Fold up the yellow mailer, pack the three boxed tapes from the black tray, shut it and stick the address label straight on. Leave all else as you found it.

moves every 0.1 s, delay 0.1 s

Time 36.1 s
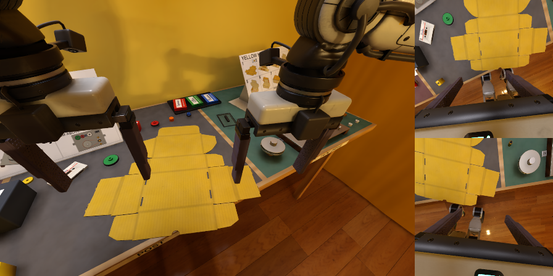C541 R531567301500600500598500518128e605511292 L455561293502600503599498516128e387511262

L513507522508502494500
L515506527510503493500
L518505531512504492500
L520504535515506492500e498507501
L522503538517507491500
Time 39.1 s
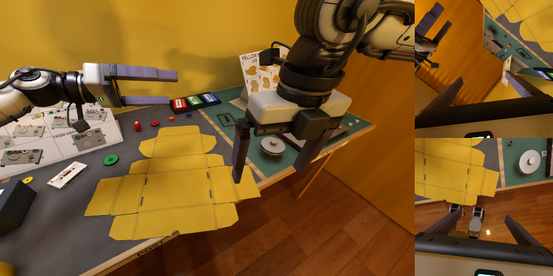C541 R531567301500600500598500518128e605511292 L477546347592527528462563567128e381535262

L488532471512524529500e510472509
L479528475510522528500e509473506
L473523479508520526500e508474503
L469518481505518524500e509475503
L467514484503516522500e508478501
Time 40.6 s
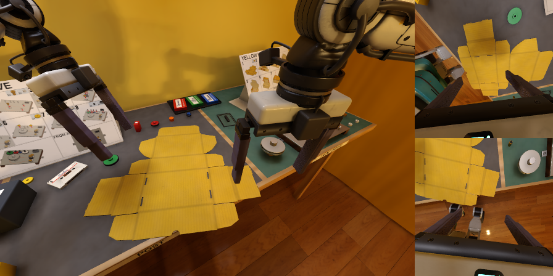C541 R531567301500600500598500518128e605511292 L444565324536593488491516598128e389510264

hold
R497501499500502500460 L501502501500500500460
R482508493500515500460 L506512506499500498460
R465516488500528500460 L511524513497500497460
R458519486500533500500 L512529516497501496460e514513519
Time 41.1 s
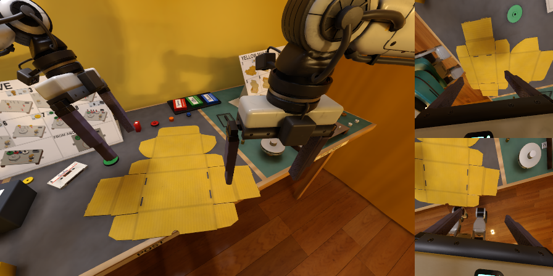C541 R526569299500600500600500502128e602510294 L446568326537592486491518598111e390512266

R457519485500533501500 L513529516497501496460
R457518484500534501460e457486512 L513528515498500497460
R458519485500534501460e455487509 L513528515498500496460
R457519485500534501460e454490507 L512528516497500496460
R457518485500534502460e453492504 L513529516497500497469
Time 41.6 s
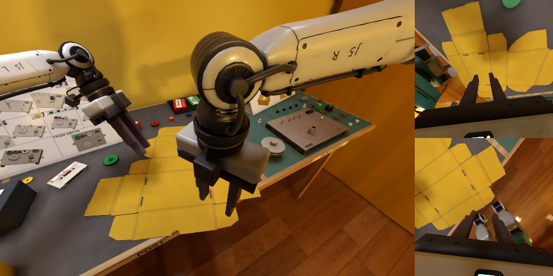C541 R500581289501600500577499436031e572501303 L454586336544587479495526597010e401523278

R457518484500534502469e452493501 L513529515498500497500
R457519484500534501500e451495498 L512529514498500497500
R457522485500534501500e451499495 L507531509499500498500
R460526487500532501500e453503494 L502532503
R472536492500522501500e463511498 L499524501
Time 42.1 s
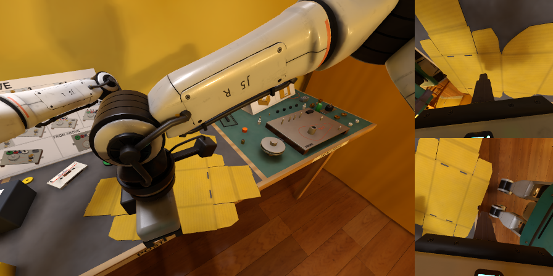C541 R479592281501600500528500404000e549499301 L459601341548584476496529596000e410533284

R484543497500512502500e475517502 L500516500
R494530500500505502500 L501514500
L500514499
L500509499
L500504499
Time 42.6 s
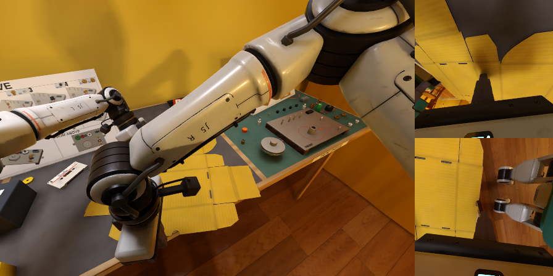C541 R473606280500600500512500401000e537505301 L459610341548585477496529596000e411539285

R499500501 L500504499
hold
R500501500 L500504499
R500507501 L500508499
R500513502 L500512499
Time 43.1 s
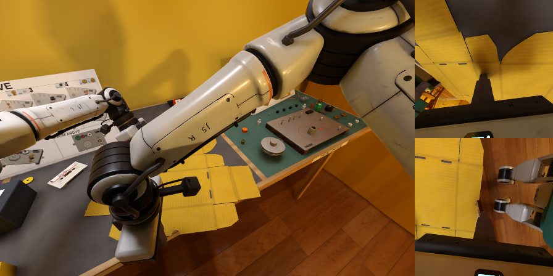C541 R473607280500600500512500401000e536506302 L459610341548585477496528596000e411539285

R500515503 L500513499
R501515504
R500509508
R499502511
R499498509
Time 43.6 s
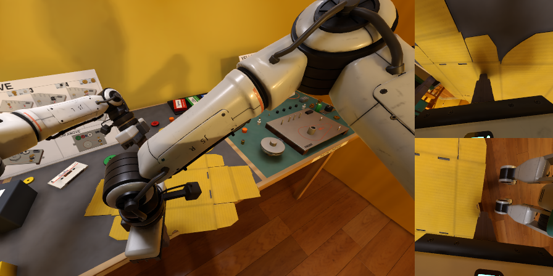C541 R473613283500600500512500401000e536509303 L459610342549584477496528596000e411540285

R499493505501500500500
R499476508506501503500
R498458513511501506500
R497451520513500507500 L500513499499500501500
R497451525512500507500
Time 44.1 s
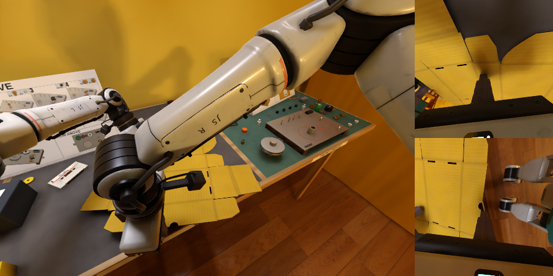C541 R473597286493599511512512401000e541498300 L459610342549584477496528596000e411540286

R496454531508500506500e525477490 L500513498
R495458535505500506500
R495462540503500506500
R494467543501500505500
R494472545500500505500
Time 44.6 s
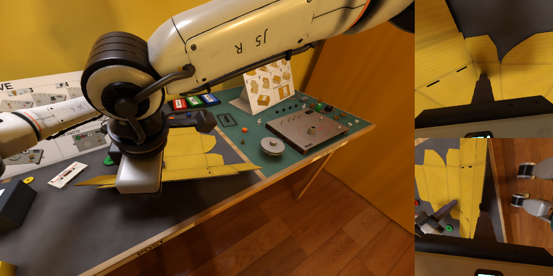C541 R470574303483597518510520402000e555492298 L459610342549584477496528596000e411539285

R495475546500500505500
R495480549501500505500
R495487544501500504500
R499499511501500501500
R503511475501501497500e497489493
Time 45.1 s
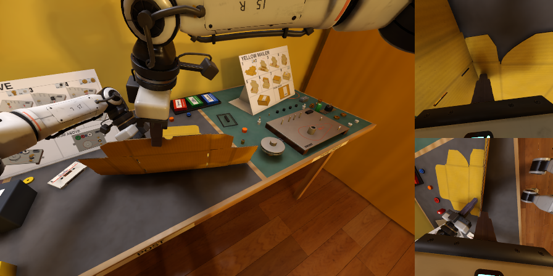C541 R468565321476596517509520402000e559496301 L459610342549584477496529596000e411539285

R504517459501501495500
R504521459501501495500 L500512497500500501500
R504525461500500496500 L500500498502499500500
R504528461499500496500 L500486497504499499500
R504531464498500495500 L500475494506498498500
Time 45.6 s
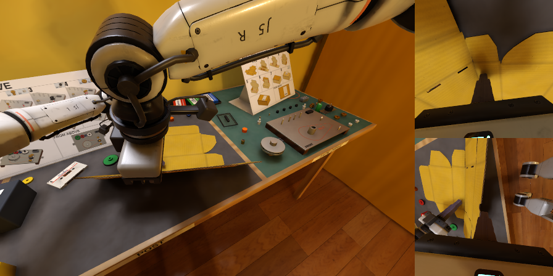C541 R471576300484597519510520403000e555492297 L459609341549585480495526596000e409538284

R504535465496500495500e477503499 L499473491508497497500
R503539469493500495500 L497483483509497495500
R503541473491500494500 L497494476509497494500
R503544478490500494500 L497500474509497494500
R502542484490500495500 L498505475508498494500
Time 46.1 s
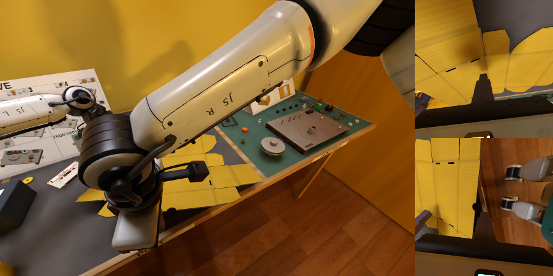C541 R473600282496600506511506401000e540499300 L458600331557582499490508599000e385532266

R501526492493500497500 L500515481505499496500e483506481
L501524488
L501523494
L500519498
L499516499
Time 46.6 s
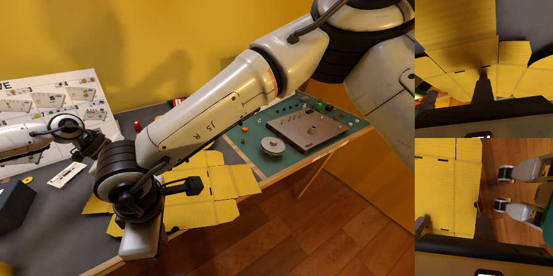C541 R473606280498600500512500401000e538505302 L458609325560580503490504599000e380535260

L499515499
R500501501 L499516499
hold
hold
hold
hold
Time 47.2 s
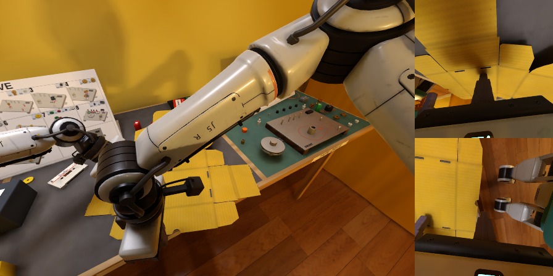C541 R473606281498600500512500401000e538505302 L458610326561579504490503599000e379537261

hold
R499501502
R499501503
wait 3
R500506503
R501513504500499499500
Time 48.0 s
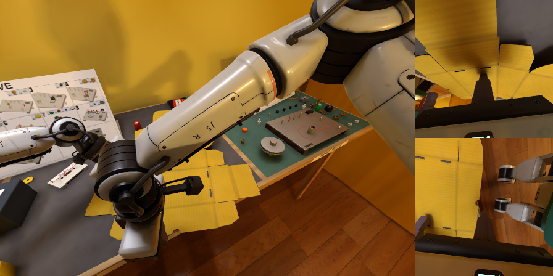C541 R473606281498600500512500401000e538505303 L458610326561579504490503599000e379537261

R501515503
R501514504500500499500
R500508509500500499500
R499503512
R499499509
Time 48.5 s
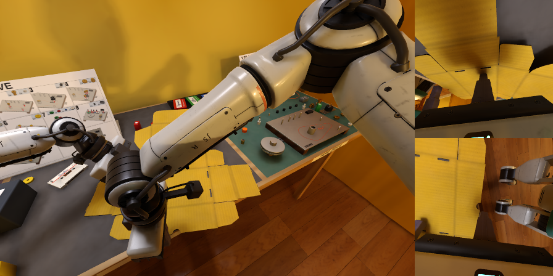C541 R474612283500600500512500401000e536508303 L458610325561579504490503599000e379537261

R499494507501500500500
R497485510506500501500
R497477515511500503500
R496475520513500505500e504470486
R495476525513500507500e509472488
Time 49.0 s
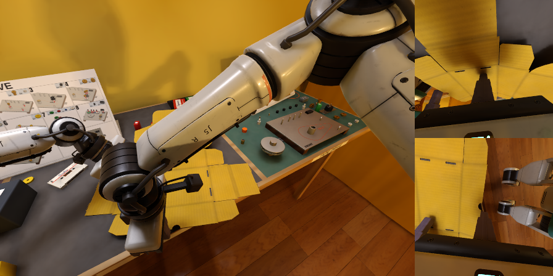C541 R474607286499600507513507401000e537504302 L457610326561579504489503599000e379537261

R494481530510500510500
R494487533506500512500
R493494535500500512500
R494501533495499511500
R496505529493498511500
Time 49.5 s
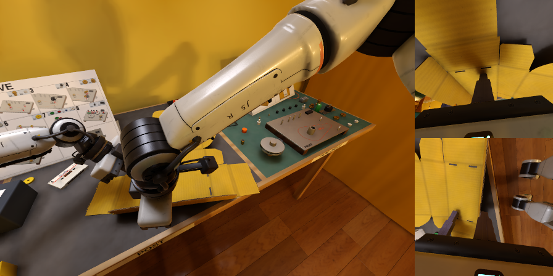C541 R471598298482597518511520403000e549498301 L457610326561579505489502599000e379537261

R497509527491498511500
R498514524490499512500
R499516521492499511500
R500512513495499506500
R501505504
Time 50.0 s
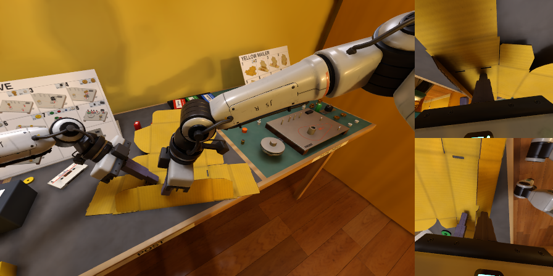C541 R469602311459591500512505401000e568515309 L457610326561579505489502599000e379537261

R502494493
R503484483
R504480476
R506480477500500501500e508479491 L500514495
R523476493500502505500 L501500494
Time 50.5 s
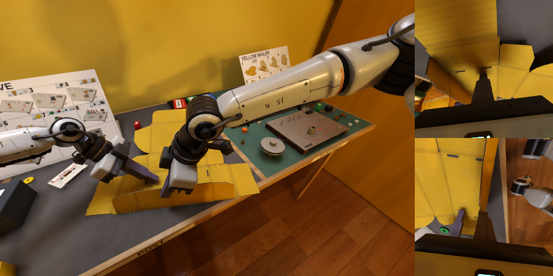C541 R471595303459591500512505401000e570508306 L457610326561579505489502599000e379537261

R541471513500503509500 L502486492499502503513
R548475527499503510500 L506483493508512510500
R546483537498503510500 L508490492516523519526
R542490545497503510500 L508497492519527523500e515472514
R540495549497503509500 L508498493520528523515e517470513
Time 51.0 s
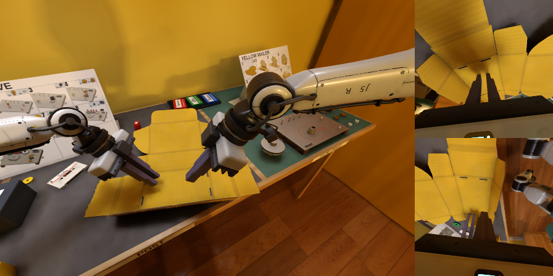C541 R493583315444583501505505400000e605517295 L460605322545589505514487598026e383527263

R539496549498503509500 L508497494520529522500e519472513
R538497550498503509500 L508497494519529522517
R534501553499503508500 L508500493518529523500
R528506556499503508500 L507505493518529523516
R519511559500504507500 L507507493518528523500
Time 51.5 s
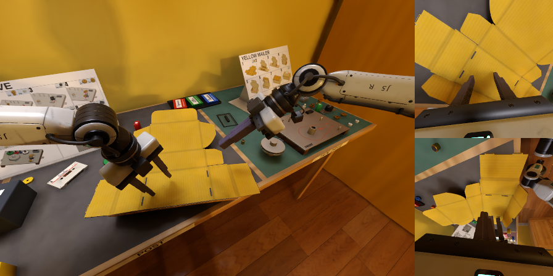C541 R512581340431573501500501400000e614528290 L464604318514596523566474570057e392515269

R511517560501504505500e477512521 L508506493518528523517
R506520560501504504500e470514524 L509505494517528523500
R504519557501504504500 L509505494516527521500
R502513536501503502500 L506508496510517513500
L502513499
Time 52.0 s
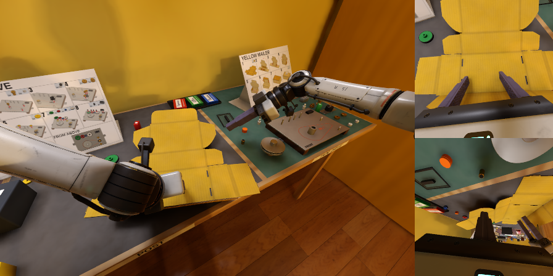C541 R519591374423564505493499400000e598539302 L469608314493584554599499514090e412509279

R498500502 L500515500
L500515500500500500500
L500516499
hold
hold
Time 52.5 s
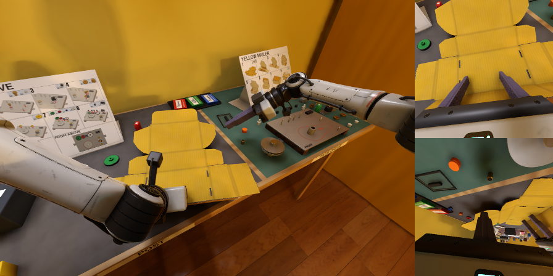C541 R518591376424564506492500400000e598539303 L469610315493581558599500513090e414512282

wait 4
R500502502
hold
hold
hold
R496513507500500503500
R492525512500500506500
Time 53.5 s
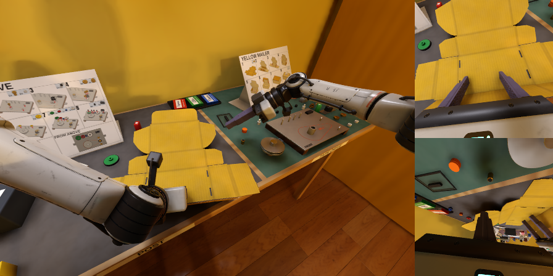C541 R518591377423564507492501400000e597541304 L469610315493581558599500513090e414512282

R491530513500500507500
R490528512501500507500
R484525508501501507500
R477520503501502508500
R472513500501502507500
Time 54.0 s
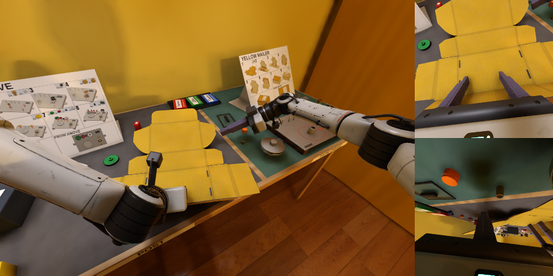C541 R512605381416554507492500400000e588552306 L469610315493581558599500513090e414512282

R471505498500500505500
R482484495500496503500
R496464492500493501500
R503457485500491500500
R503460477499490500500e515475499
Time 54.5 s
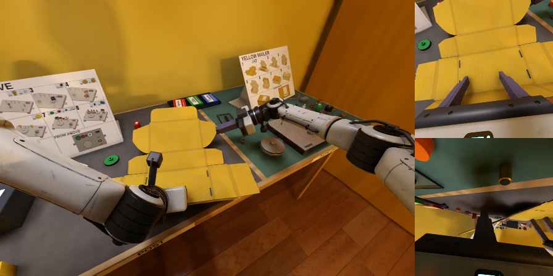C541 R502599378412547504496501400000e586553307 L469610315493581558599500513090e414512282

R504465471499489500500
R505469466500489500500
R506475461500491498500
R506481458500492497500
R506488456499494497500
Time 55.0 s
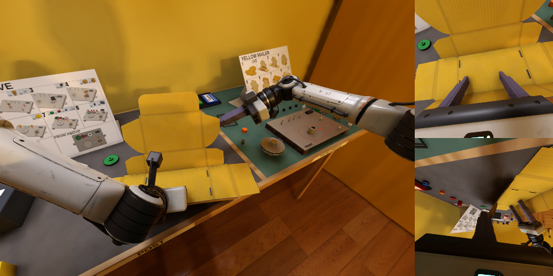C541 R505579358414549487516501401000e601540301 L469610315493581558599500513090e414511282

R506495455499496496500
R506501454500497496500
R506507454500497496500e526494478
R506514456500498496500e524497478
R505518460500499497500e519501480
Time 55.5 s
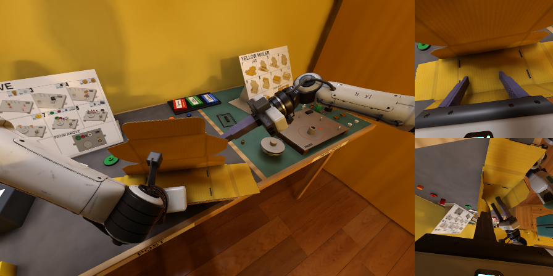C541 R509578335418555483521501402000e614537291 L469610315493581558599500513090e414512282

R503513476e511501488
R501505493
hold
R499500506
R497493527499501499500
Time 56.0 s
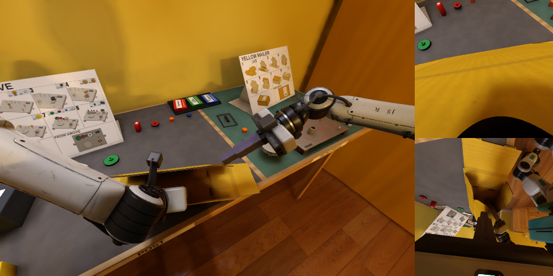C541 R510582324420557483521501402000e619537286 L469610315493581558599500513090e414512282

R494488549500503498500
R492493560500504497500
R493503562500504496500
R495518559501503495500e460502529
R498530553503501495500e461504525
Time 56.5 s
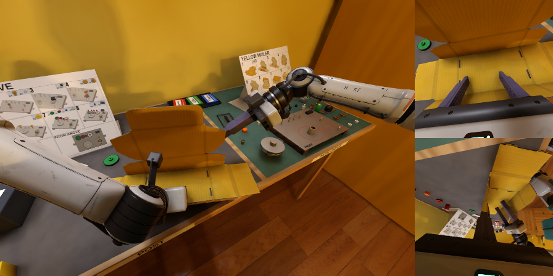C541 R507579348422561486517500401000e606536298 L469610315493581558599500513090e414512282

R501539538513493495500
R504542522524483494500
R504532509530476494500
R503520502532472494500
R502512499532470494500
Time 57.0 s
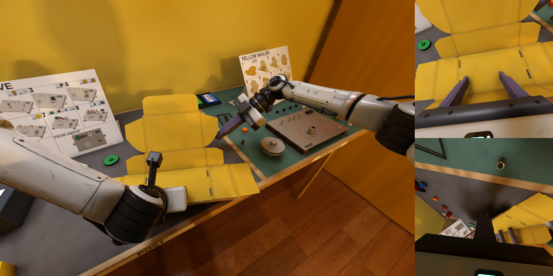C541 R508597364430571491539527412000e592541306 L469610315493581558599500513090e414511282

R501509498530469494500
R501507498530468494500
R500506498530467494500
R500505499529468494500e505494498
R500505499527470495500 Le503505503
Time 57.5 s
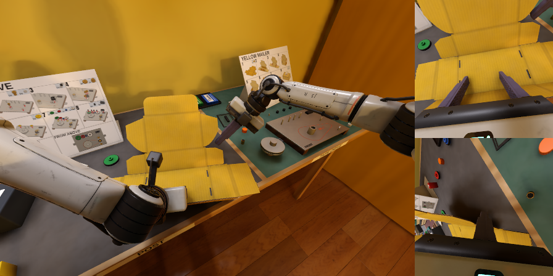C541 R508601362443582499582556486000e594539305 L469610315493581558599500513090e413511282

R500504500516482497500
R500502501505494499500
hold
hold
hold
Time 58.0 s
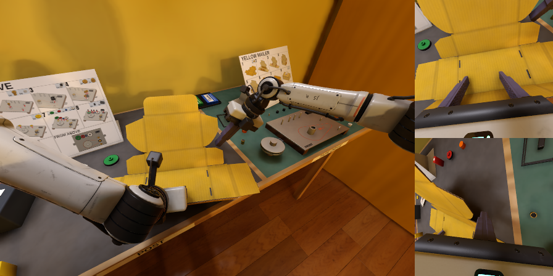C541 R509602362446584504583553516000e596539304 L469610315493581558599500513090e414511282

hold
hold
R499503501
hold
R500502501
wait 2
R500502487
R500503473
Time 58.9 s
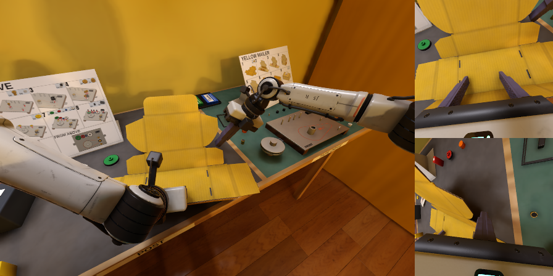C541 R508602359446584504583553516000e597539303 L469610315493581558599500513090e414511282

R500503469
R499505467
R495504468
R490503470
R482503475
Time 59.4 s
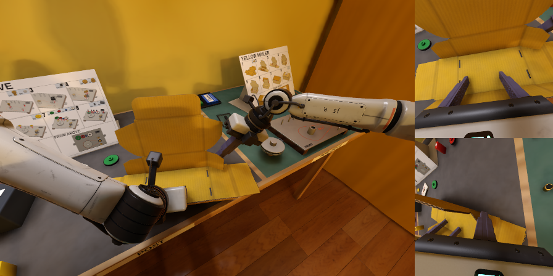C541 R507602342446584505583553516000e606538298 L469610315493581558599500513090e414511282

R476504480
R472507488
R470509497
R472511508
R476510515e476501513
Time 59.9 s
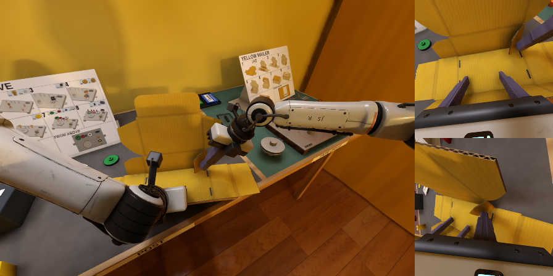C541 R492606337446584504584552516000e596539304 L469610315493581558599500513090e414511282

R486506512e484499508
Re496501502
hold
R503501500
R515495492
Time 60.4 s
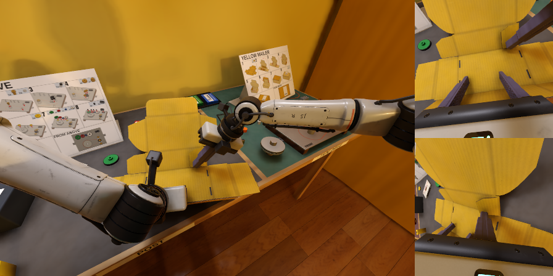C541 R489606339446584504583553516000e593538306 L469610315493581558599500513090e414510282

R530490483
R541489484499500500500
R546492488497499500500
R544494480493498500500
R538495468489497500500e528497473
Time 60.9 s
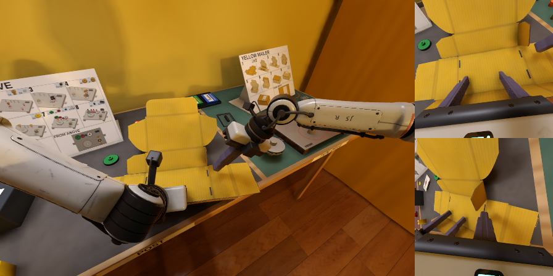C541 R508601331446584502583553515000e609536296 L469610315493581558599500513090e414510282

R534495461488496500500
R532495458488496500500
R524497454491497500500
R511500453495498500500
R489508464
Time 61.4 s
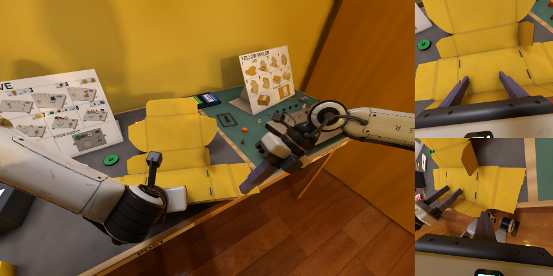C541 R525599308446583485582556510000e624537280 L469610315493581558599500513090e414511282

R472514481
R475511505e482500525
R486505526e483498522
R488501533
R483501531
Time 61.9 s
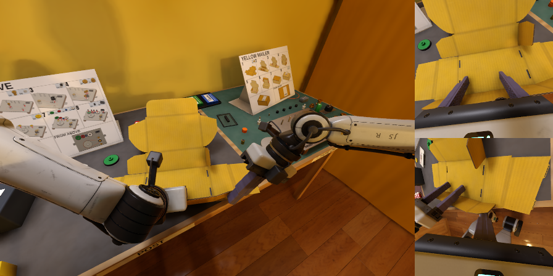C541 R515603307446583483582556510000e619537285 L469610315493581558599500513090e414511282

R477502526
R472503520
R469506510
R468509500
R472510489e481500513
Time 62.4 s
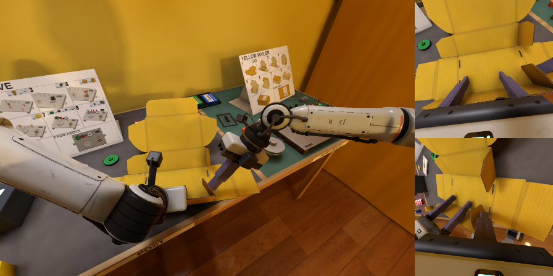C541 R499604315446583483582556510000e604539299 L469610315493581558599500513090e414510282

R479510482e488497508
R489506487e495499503
R497503496
hold
R502500503
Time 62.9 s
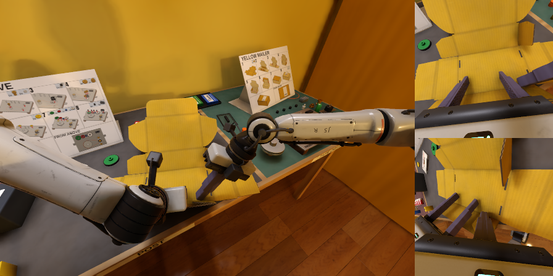C541 R493607310446583484582556510000e601539302 L469610315493581558599500513090e414511282

R512495516
R524489528
R537490529500500499500
R545494525501500496500
R546502523506500486500
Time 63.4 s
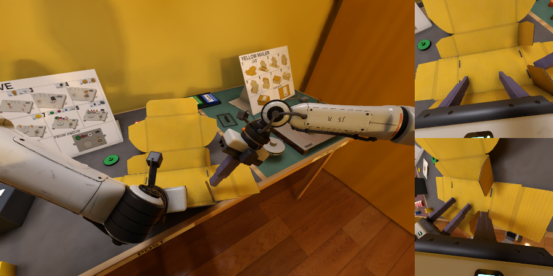C541 R506603320447583484583555510000e606538298 L469610315493581558599500513090e414511282

R544509525510501476500e495478503
R543511526512501471500
R544510526512501471500
R549510521509501477500
R550510514505501484500
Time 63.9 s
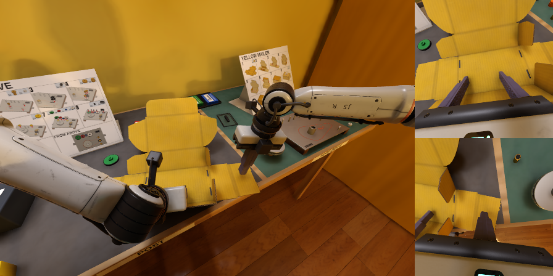C541 R534607334491600503598508515000e606529298 L469610315493581558599500513090e414510282

R533508507502500491500
R510504503
hold
hold
R500507502
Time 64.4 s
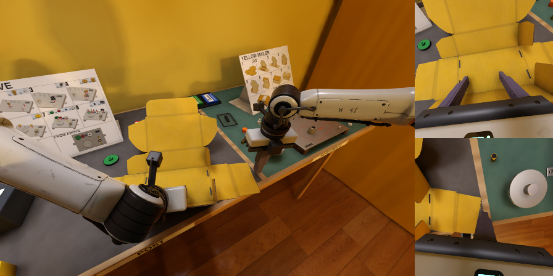C541 R542608335499600505599500515000e608529296 L469610315493581558599500513090e414510282

R500512502
R500512502
R498509501
R493505500
R489503499e493496505
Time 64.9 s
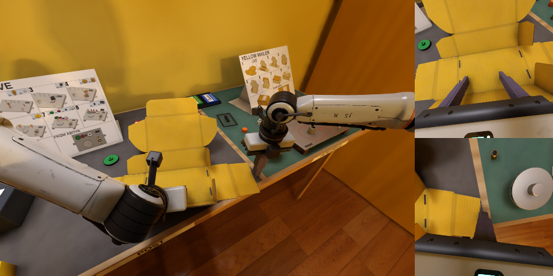C541 R542612336499600506599500515000e607530297 L469610315493581558599500513090e414510282

R490499500
R491494500
R491484501500500503500
R488475500499499506500
R482474499499499507500
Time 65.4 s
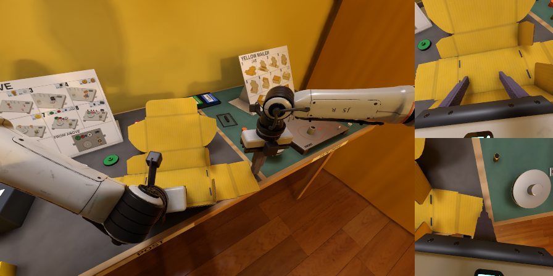C541 R540608335499600505599500515000e605528298 L469610315492581558599500513090e414511282

R476478498499500506500
R470484498499500506500
R466491497499499506500
R469499497
R478501498500500502500
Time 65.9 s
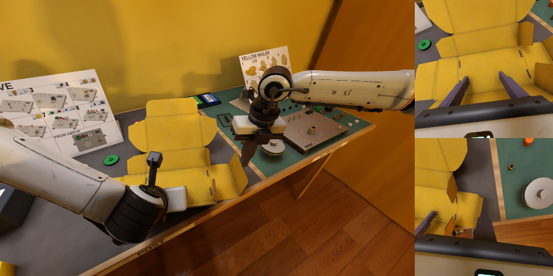C541 R525598333490599504598509516000e600525301 L469610315492581558599500513090e414511282

R506499502
R532494506e525498483 L499512499496500499473
R530479506 L496495499493500497500
R512466502500500500525 L491475497490500494460
R484472494503500499500 L487458496489500490460
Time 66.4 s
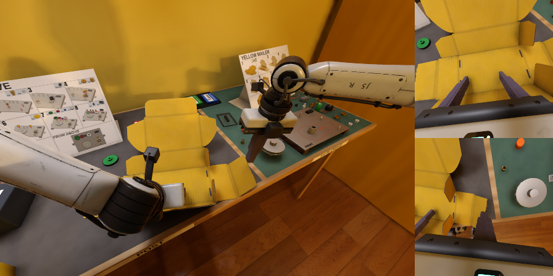C541 R533589334488599504598511516000e607522295 L467605313496586551599497513090e407506275

R461486486507501499540 L484455491487501488460
R451494484508501499540e468483516 L478461488485503485460
R450495484508500498540 L473468483484504482460
R450498485508500498523 L469480475485504481460
R450501486508501498515 L467493469486505482480
